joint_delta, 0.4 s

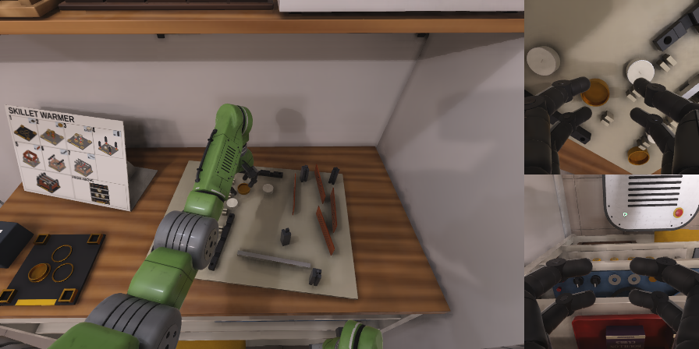R joints -5 -47 4 130 147 105 62, 173 -191 767, 0 0 -100, 0 100 0, 34, tips 19 -25 130, 18 25 131, -18 25 131, -18 -25 130. L joints -13 30 38 39 127 137 84, 620 73 960, -1 1 -100, -54 84 1, 44, tips 19 30 147, 18 -30 147, -18 -30 147, -18 30 147. Torso joints 747. Base. Head 0 49. Camera 111 -1 1591, 66 0 -75, 0 -100 0

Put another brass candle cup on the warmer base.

R500499500501501499500500t500500500i500500500m500500500r500500500 L471592412468544440544500t500500500i500500500m500500500r500500500 B500500500 E499500
